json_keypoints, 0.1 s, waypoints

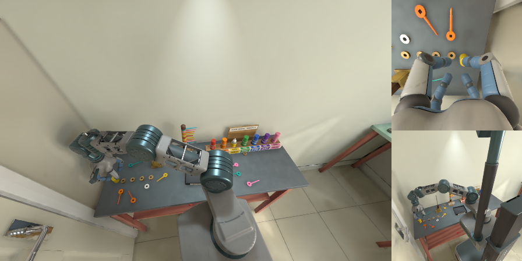R 438 494 92, 0 -1 -100, 77 64 -1, 40, tips 0 -29 157, 29 0 157, 0 30 157, -29 0 157. Base. Camera 18 145 787, 66 -16 -73, -23 -97 0
{"arm": {"points": [438.8, 495.5, 212.3, 415.4, 475.4, 92.6, 461.3, 513.5, 92.1], "thumb": [0.0, -28.9, 156.9], "index": [29.4, 0.0, 157.2], "middle": [0.0, 29.7, 157.0], "ring": [-29.2, 0.0, 157.3]}, "base": [0.0, 0.0, 0.000]}

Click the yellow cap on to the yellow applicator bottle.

{"arm": {"points": [442.8, 513.7, 197.3, 419.8, 494.9, 77.3, 466.1, 532.9, 77.4], "thumb": [0.0, -29.2, 156.8], "index": [29.1, 0.0, 157.1], "middle": [0.0, 29.8, 156.9], "ring": [-29.1, 0.0, 157.2]}}
